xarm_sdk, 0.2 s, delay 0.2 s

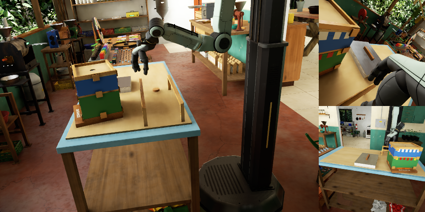R 535 -9 1032, 4 -4 -100, 60 -80 6, 54, tips 19 20 149, 30 93 150, 8 93 150, -14 48 80. Base. Camera 460 1326 1403, 0 -91 -40, -100 4 -8
arm.set_servo_cartesian([534.7, -9.0, 1032.5, 176.6, -0.5, 36.8])
arm.set_gripper_position(401)
arm.move_thumb(19.3, 19.5, 149.1)
arm.move_index(30.3, 92.9, 150.4)
arm.move_middle(7.9, 93.2, 150.0)
arm.move_ring(-13.5, 48.1, 79.5)
base.move(0.0, 0.0, 0.0)

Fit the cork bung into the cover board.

arm.set_servo_cartesian([500.9, -57.2, 987.2, 178.1, -0.1, 20.2])
arm.set_gripper_position(400)
arm.move_thumb(19.4, 19.3, 149.1)
arm.move_index(30.3, 93.1, 150.4)
arm.move_middle(7.8, 93.2, 149.9)
arm.move_ring(-13.5, 48.1, 78.8)
